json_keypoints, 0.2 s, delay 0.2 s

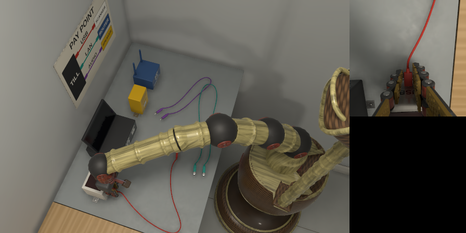R 630 475 56, 0 1 -100, -13 99 1, 20. Camera 234 709 1408, 21 -42 -88, -90 -43 -1
{"arm": {"points": [630.1, 473.3, 175.7, 632.8, 454.6, 55.5, 627.5, 494.5, 55.9]}}

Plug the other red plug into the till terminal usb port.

{"arm": {"points": [629.7, 474.0, 175.8, 633.9, 443.8, 55.5, 625.6, 506.4, 56.1]}}
